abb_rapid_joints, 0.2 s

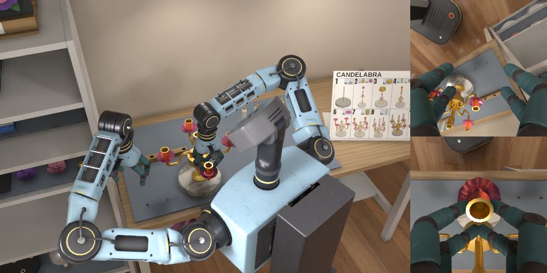R joints 124 30 -112 118 113 -74 11, 374 -65 216, 3 0 -100, 37 93 1, 22, tips 18 -18 130, 19 20 131, -19 5 126, -19 -5 126. L joints 125 62 -90 115 -61 104 93, 383 221 359, 6 -9 -99, 81 58 0, 65, tips 18 40 131, 19 -41 131, -19 -40 131, -19 40 131. Torso joints 647. Base. Camera -411 583 1285, 57 -46 -68, -65 -76 -3
T_ROB_R: MoveAbsJ [124.0,30.2,-111.6,118.2,113.2,-74.4,11.3], vmax, fine, tool0;
T_ROB_R: g_MoveTo 22.4;
T_ROB_R: Set_thumb [18.1,-18.1,129.9];
T_ROB_R: Set_index [18.6,20.5,130.7];
T_ROB_R: Set_middle [-18.6,5.0,126.2];
T_ROB_R: Set_ring [-18.6,-4.9,126.2];
T_ROB_L: MoveAbsJ [125.0,62.0,-90.5,114.8,-61.4,103.7,93.4], vmax, fine, tool0;
T_ROB_L: g_MoveTo 64.8;
T_ROB_L: Set_thumb [18.4,40.5,130.8];
T_ROB_L: Set_index [18.6,-40.6,131.1];
T_ROB_L: Set_middle [-18.6,-40.5,131.2];
T_ROB_L: Set_ring [-18.6,40.2,131.1];
Set_torso [646.9];
Set_base [0.0,0.0,0.0];

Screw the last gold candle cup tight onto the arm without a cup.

T_ROB_R: MoveAbsJ [128.3,30.4,-115.4,120.2,115.8,-71.9,43.7], vmax, fine, tool0;
T_ROB_R: g_MoveTo 7.9;
T_ROB_R: Set_thumb [18.3,8.3,117.2];
T_ROB_R: Set_index [18.6,-19.5,107.6];
T_ROB_R: Set_middle [-18.6,-18.2,109.5];
T_ROB_R: Set_ring [-18.6,18.2,109.5];
T_ROB_L: g_MoveTo 65.5;
T_ROB_L: Set_thumb [18.8,40.9,130.7];
T_ROB_L: Set_index [18.6,-41.4,131.1];
T_ROB_L: Set_middle [-18.6,-40.2,131.2];
T_ROB_L: Set_ring [-18.6,39.9,131.1];
